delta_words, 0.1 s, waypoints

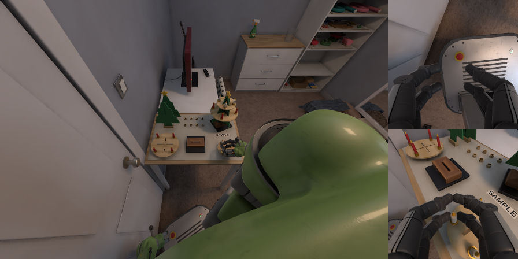R 181 718 400, -70 59 41, 50 -1 86, 0, tips 18 -7 146, 18 7 146, -18 12 147, -18 -11 147. L -213 1092 -58, 5 100 8, 91 -8 42, 39, tips 18 28 147, 18 -28 147, -18 -28 147, -18 28 147. Base. Head -31 53. Camera 1573, 0 80 60, 100 0 0

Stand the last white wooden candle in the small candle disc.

R left 1 down 3 tipaway 0t500501499i500497499m500492497r500508497 L away 1 tipaway 0 open 1i500500500m500500500r500500500 B500500500 E501500
